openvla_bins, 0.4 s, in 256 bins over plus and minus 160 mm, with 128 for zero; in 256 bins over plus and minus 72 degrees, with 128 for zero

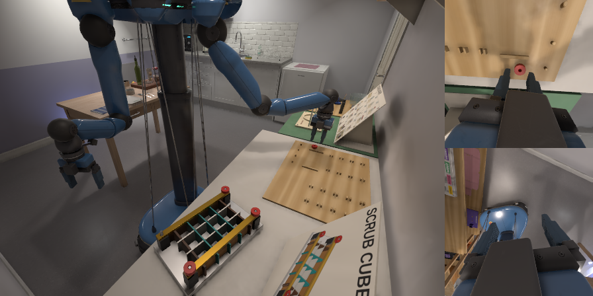R -504 133 760, -1 85 52, -100 -2 1, 94. L 491 -45 1058, -1 85 52, -80 -32 51, 37. Base. Camera 1400, 1 -85 -53

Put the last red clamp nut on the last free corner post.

128 128 128 128 128 128 255 127 139 138 128 128 128 100 128 128 128
